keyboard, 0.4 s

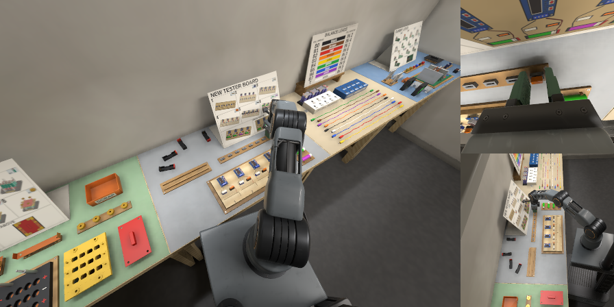R 230 718 687, 0 100 0, 86 0 52, 29. Base. Head -19 53. Camera 746, 0 80 61, 100 0 0

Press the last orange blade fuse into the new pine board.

> f1 x29
